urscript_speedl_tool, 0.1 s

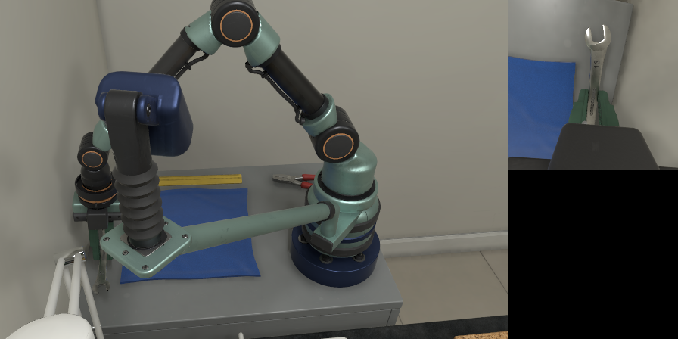R -263 672 606, -10 99 -1, -98 -10 -17, 13. Camera 728, 2 61 79, 100 -3 0

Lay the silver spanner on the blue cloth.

speedl(in_tool([-0.200, -0.092, -0.030, -0.01, -0.06, 0.77]), a=5)
rq_move(255)
